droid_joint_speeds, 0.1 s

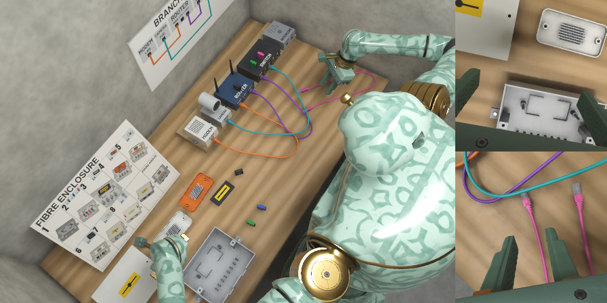R joints -22 70 10 115 102 -76 -17, 348 -400 111, 23 32 -92, 81 -59 0, 32. L joints 106 77 -123 117 -128 69 -153, 417 385 157, 27 0 -96, 0 -100 0, 110. Torso joints 424. Base. Camera 40 399 1303, 34 -30 -89, -81 -58 -11

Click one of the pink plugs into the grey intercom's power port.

[0.65, 0.00, -0.60, -0.09, 0.09, -0.10, -0.12, 0.71, 0.00, 0.00, 0.00, 0.00, 0.00, 0.00, 0.00, 0.00, 0.000, 0.000, 0.000, 0.00]
